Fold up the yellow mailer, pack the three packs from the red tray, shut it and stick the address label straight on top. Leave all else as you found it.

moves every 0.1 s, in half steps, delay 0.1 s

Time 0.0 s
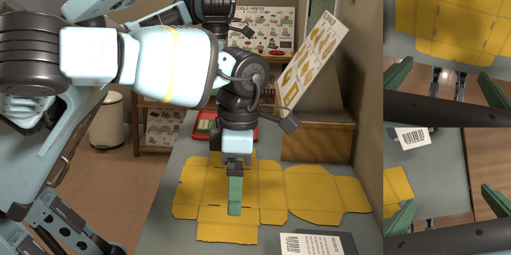C522 R517599431500600500489500401110e446532403 L513585548501600499488499401110e505543624

hold
R500494500 L500494500e504506499
R500480500e497474505 L500480500e511514494
R500462500499500498500e497454509 L500464500499500498500e512508492
R500450500e495446510 L500452500e509496489
R500444500e495446510 L497444499e506490485
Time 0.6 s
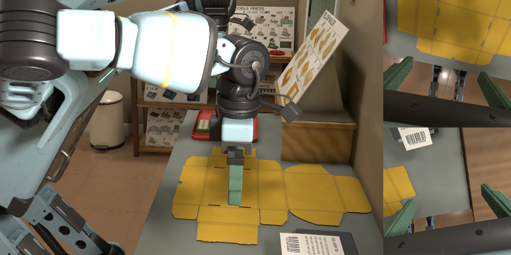C522 R517592431501600500489500401110e445527404 L513578549501600499488499401110e506544623

R500452500e496452508 L497452499e503484489
R500460500e498454507 L500460500e499480492
R500462500e498456507 L500462500e499482492
R500462500e498456507 L500464500e499484492
R500472500e502460506 L502472499e497488492
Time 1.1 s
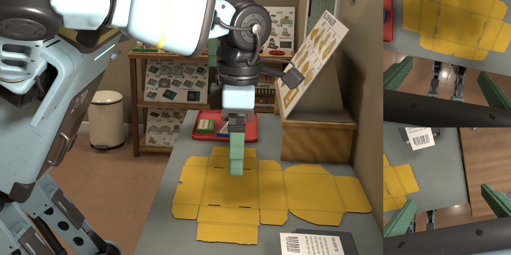C522 R517580431501600500489500401110e444513406 L513566548501600499489499401110e507540620

R500488500501500502500e506468504 Le498500494
R500502500 L502502499501500502500
hold
hold
hold
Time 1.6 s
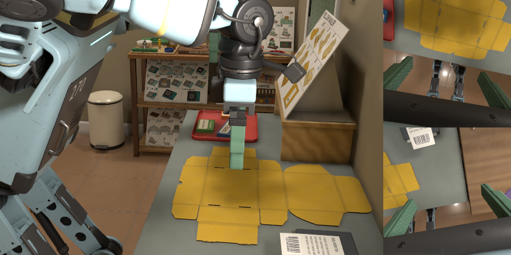C522 R517578431500600500489500401110e445507407 L514564548500600499489499401110e507539619

R500498500
B496502500
B486507500
B472513500
B459519499
